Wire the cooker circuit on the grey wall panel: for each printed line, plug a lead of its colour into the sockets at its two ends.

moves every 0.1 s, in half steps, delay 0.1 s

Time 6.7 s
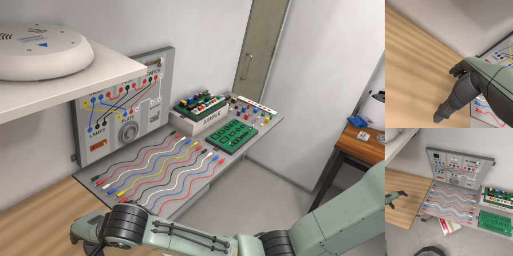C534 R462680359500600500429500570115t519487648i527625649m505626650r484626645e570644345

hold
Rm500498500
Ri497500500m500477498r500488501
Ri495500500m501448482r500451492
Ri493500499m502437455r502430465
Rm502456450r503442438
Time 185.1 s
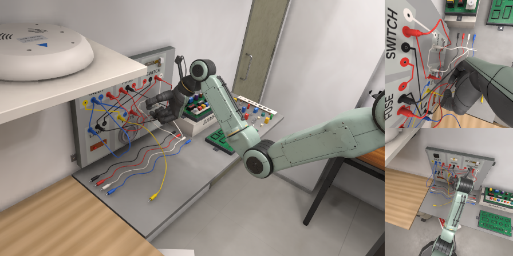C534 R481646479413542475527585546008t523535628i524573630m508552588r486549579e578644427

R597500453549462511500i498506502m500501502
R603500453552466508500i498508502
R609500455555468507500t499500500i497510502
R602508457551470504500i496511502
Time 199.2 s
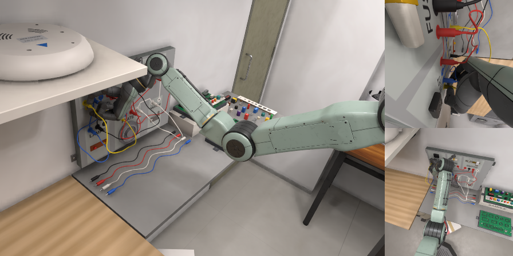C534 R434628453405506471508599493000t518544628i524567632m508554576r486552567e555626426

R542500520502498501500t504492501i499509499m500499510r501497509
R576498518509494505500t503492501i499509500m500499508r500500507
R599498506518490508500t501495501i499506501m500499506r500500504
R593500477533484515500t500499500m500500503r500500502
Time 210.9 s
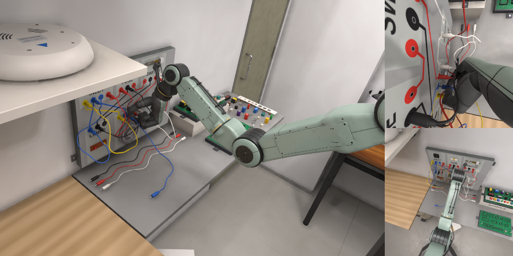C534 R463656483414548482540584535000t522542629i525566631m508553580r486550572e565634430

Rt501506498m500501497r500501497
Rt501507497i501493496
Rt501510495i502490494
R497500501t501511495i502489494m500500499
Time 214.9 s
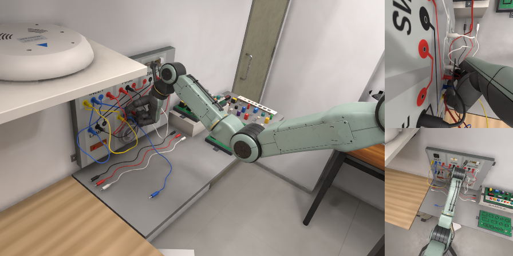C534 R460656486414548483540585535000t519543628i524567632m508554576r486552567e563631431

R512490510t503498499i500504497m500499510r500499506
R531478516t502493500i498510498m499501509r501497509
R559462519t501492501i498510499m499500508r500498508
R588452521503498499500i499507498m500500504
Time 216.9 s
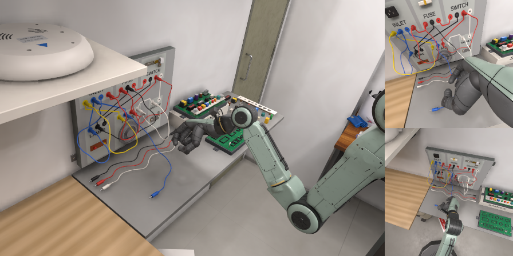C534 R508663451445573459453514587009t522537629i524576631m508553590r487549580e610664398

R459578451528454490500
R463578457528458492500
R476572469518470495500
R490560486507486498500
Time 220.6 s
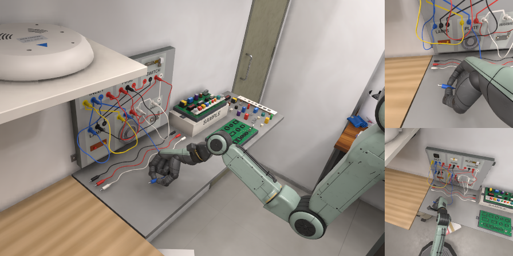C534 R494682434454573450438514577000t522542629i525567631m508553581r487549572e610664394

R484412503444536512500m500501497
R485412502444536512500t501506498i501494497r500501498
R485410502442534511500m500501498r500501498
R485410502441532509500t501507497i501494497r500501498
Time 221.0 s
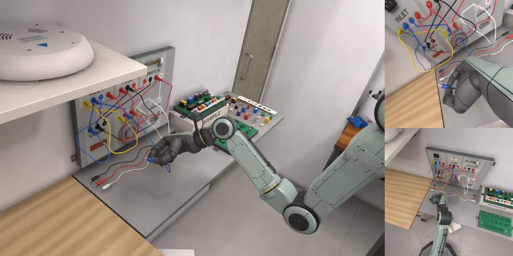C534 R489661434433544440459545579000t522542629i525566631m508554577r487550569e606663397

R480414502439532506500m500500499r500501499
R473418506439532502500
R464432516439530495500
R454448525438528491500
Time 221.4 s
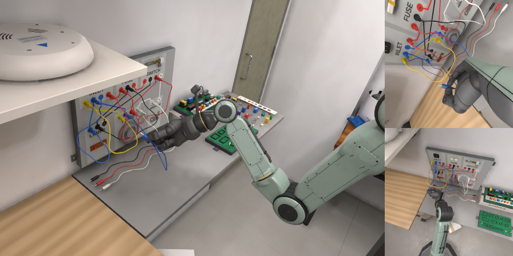C534 R484641435417515446476577559000t522542629i525566631m508554576r486552567e599661403

R444462537439526487500
R438470543440526483500
R435474547441526479500
R433476546444524478500
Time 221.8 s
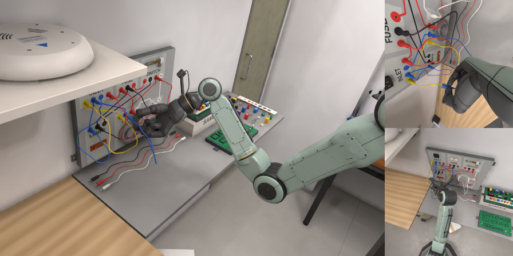C534 R470632444408504460495598520000t522542629i525567631m508554576r486552567e584653414

R433482548459518483500
R434490550478510489500
R441496548
R451498543499502497500
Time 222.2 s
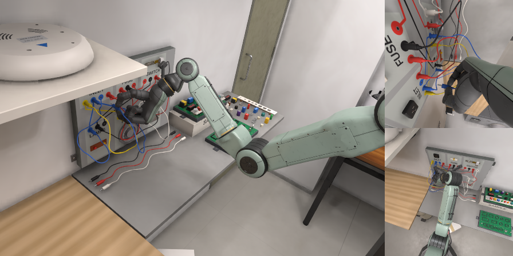C534 R455629454405505469508599493000t522542629i525567631m508554576r486552567e569640425

R468500528
R485500514502502501500
R494502505t500506497
Rt500504498i500496498
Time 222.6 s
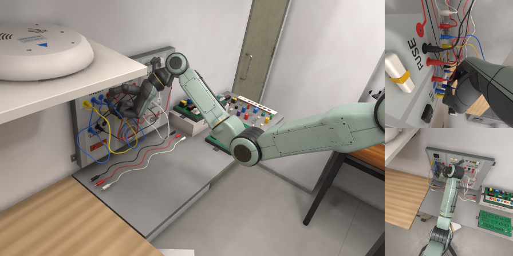C534 R448629460405506470508599492000t522542629i525567631m508554576r486552567e563633429

Rt500503499i500497499m500500502r500499502
Rm500499503r500499503
Rm500499503
Ri501496498m500499502r500499502
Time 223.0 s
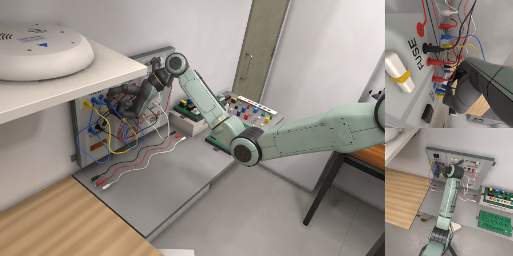C534 R448629460405506470508599493000t522542629i524567631m508553578r487551570e563633429

hold
hold
R497498503
R492498506
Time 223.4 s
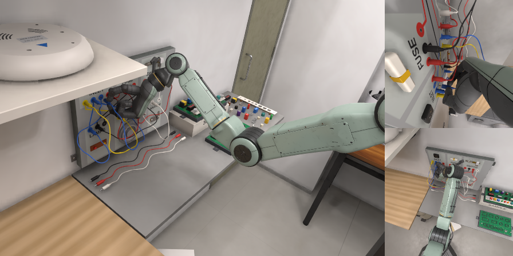C534 R448629460405506470508599493000t522542629i525567631m508553580r487550571e563633429

R492500506
R494500505
R498498508
R501498511
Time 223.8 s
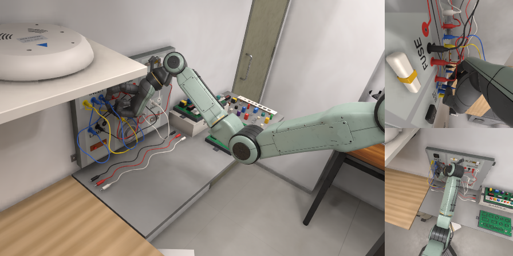C534 R446628461405506470508599493000t522542629i525567631m508553580r487550571e562631430

hold
hold
hold
hold
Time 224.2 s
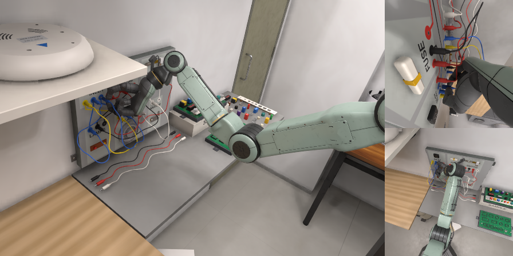C534 R446628462405506470508599493000t522542629i525567631m508553580r487550571e562631431

hold
R499500502t501505498i501495498
R497500503m500501499r500501499
Ri501495497m500501498r500501498
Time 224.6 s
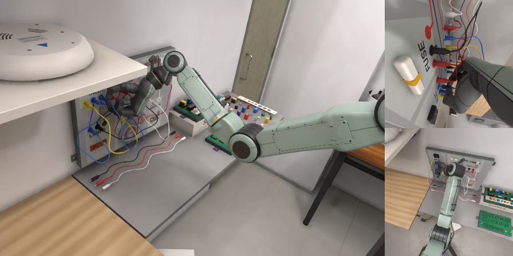C534 R446628462405506470508599493000t522542629i525567631m508553580r487550571e562631431

Rt501507497i501494496m500501497r500501497
R497500503i501493496r500501498
R494500505t502509496i501492495
R494500505i501491495r500501499
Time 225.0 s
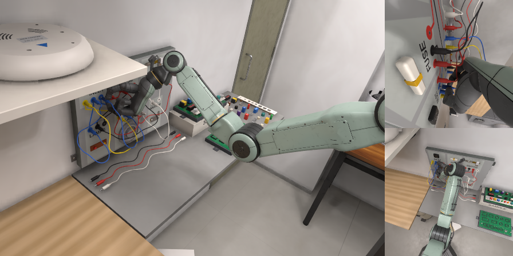C534 R446629463405506470508599493000t521542629i525567631m508554577r486551568e562630431

R494500505t502510495i502490494m500500499
R494500505t502511495
hold
R497500503
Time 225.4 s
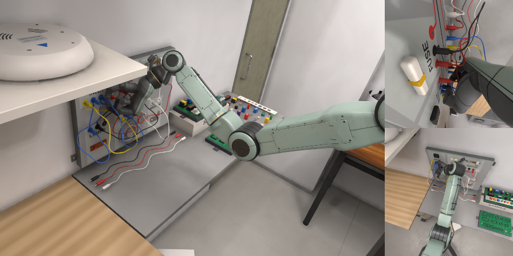C534 R445628463405506470508599493000t521543629i525567631m508554576r486552568e561629431

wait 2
Rt503517491i503484490m500500501r500499501
R494500505t504524485i505477484
Rt505525485i505476483
R494500505t505525485r500500499
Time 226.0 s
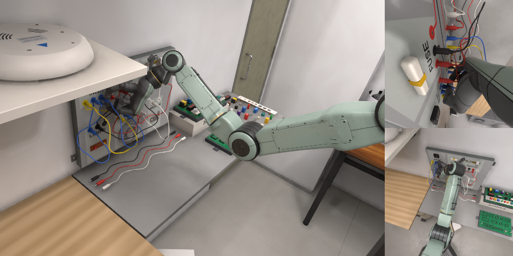C534 R445628463405506470508599493000t521543628i525567632m508554576r486551568e561629431

R494500506m500500499
R491500508
R491502510
R489502509
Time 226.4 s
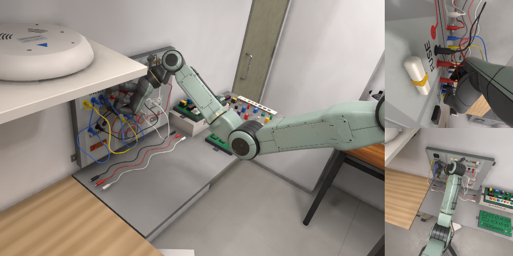C534 R445628463405506470508599493000t520544628i524567632m508554576r486551567e561629432

R488500511
R488500511
R488500511
R486502512
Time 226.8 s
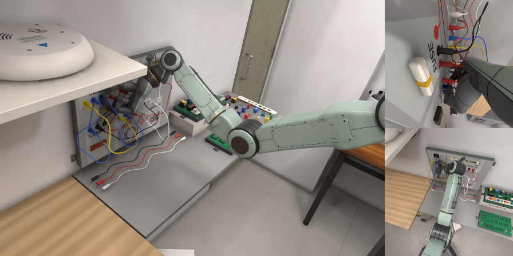C534 R444628464405506470508599493000t520544628i524567632m508554576r486551567e560628432

R485502514
R483502515
R482502517
R483502515
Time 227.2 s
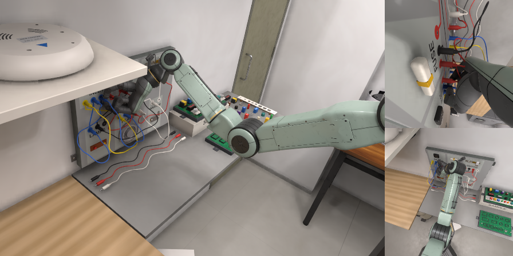C534 R443628464405506470508599493000t519544628i524567632m508554576r486551567e559627432

R488502511
R494502506
hold
R494502506
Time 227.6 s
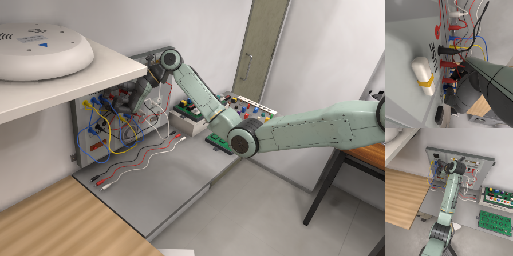C534 R443628464405506471508599493000t519544628i524567632m508554576r486551567e560627432

hold
hold
R498502508t506522488i505478484m500500501r500500501
R501502509t505511494i503489491m500499506r500499505
R517502514t504497499i500504497m500498509r500499506
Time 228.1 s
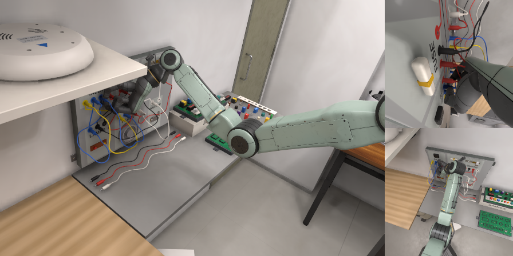C534 R443628464405506470508599493000t519544628i524567632m508554576r486551568e560627432

R540500519502500501500t503492501i498509499m500500507r500497509
R574498517508498502500t502492501i497509499m500501508r500498508
R595496505515494507500i499506501m500501507
R588498480529488513500t500499500m500500505
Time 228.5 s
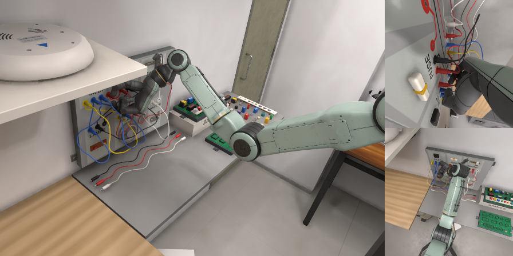C534 R452628467405506470508600496007t522538628i524575630m508553586r487548578e565632433

R573504456543482516500m500500501
R568506444553480519500
R571504441559480521500i500499500
R578502439561480519500
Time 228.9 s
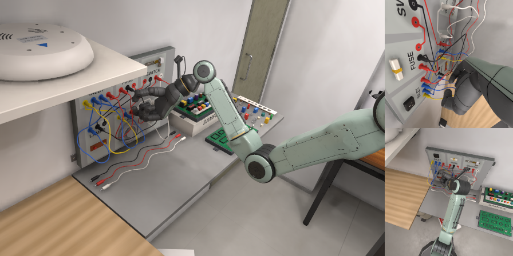C534 R470629460408505461495596526009t522536628i524577631m508553590r487548580e579646424

R581500437562482517500
R577504434562482515500
R571508434563482512500
R550528440561478505500
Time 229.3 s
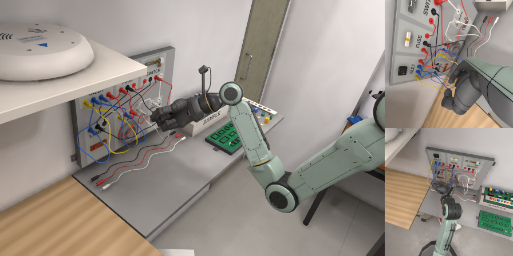C534 R488630446413514453476572565009t522537628i524576631m508553590r487548580e596659408

R521558448558472495500
R491584455554468488500
R472600462552464483500
R465604466550462480500
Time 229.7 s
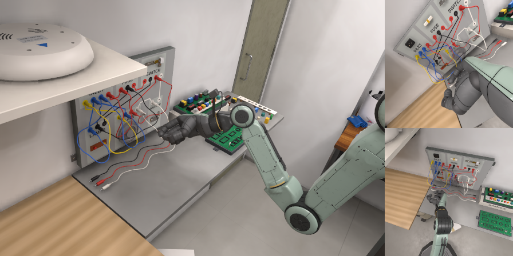C534 R494642434424538448461538584009t522537628i524576631m508553590r487548580e608664397

R465604464549462478500
R467602465549462478500
R467600465548460480500
R457594476544460480500
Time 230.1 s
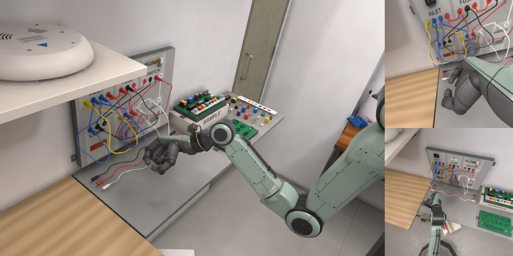C534 R488667426448568449440513579009t522537628i524576631m508553590r487548580e606664394

R444588493539464483500
R431570520526476489500
R422546547512488495500
R422526561504498499500
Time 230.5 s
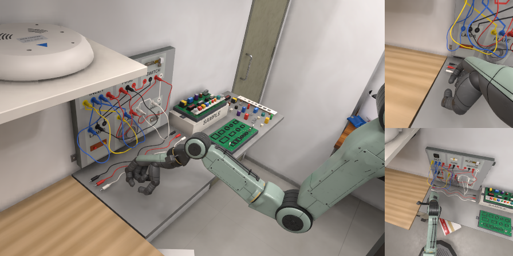C534 R477687425469586460422501562009t522537628i524576631m508553590r487548580e597661397

R426516561502502501500
R437510554
R451504543
R465500531
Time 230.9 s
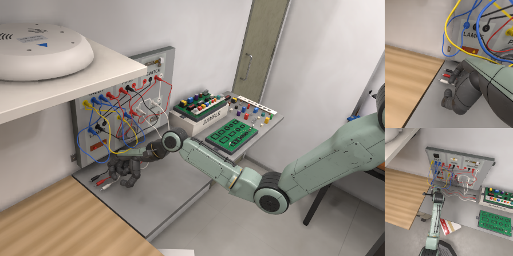C534 R461692437471588461420500560009t522537628i524576631m508553590r487548580e581654406

R479498519
R491498510
hold
hold
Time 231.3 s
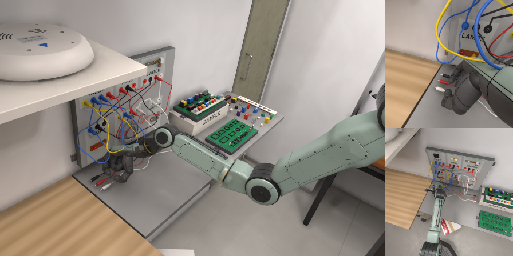C534 R455692441470587461421500561009t522537628i524576631m508553590r487548580e576650409

hold
R493512489506500508500
R486526479512500514500
R488534477512500514500
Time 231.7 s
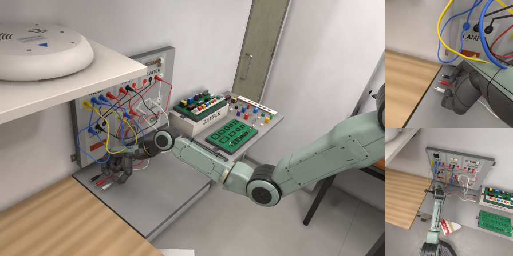C534 R454694440467587464421495561009t522537628i524576631m508553590r487548580e576651408

R493530483509500511500
R504520487503500505500
R512512487497500497500
R514506488494500494500
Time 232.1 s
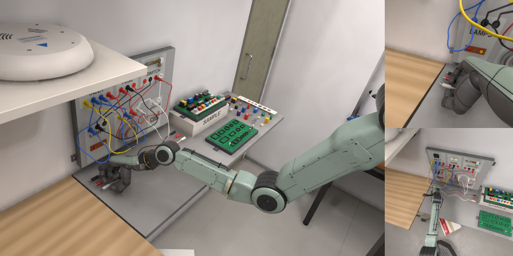C534 R454700436462587468421488560009t522537628i524576631m508553590r487548580e580653404

R514502490494500492500
R511504491492500491500
R509506492492500491500
R506506494494500492500
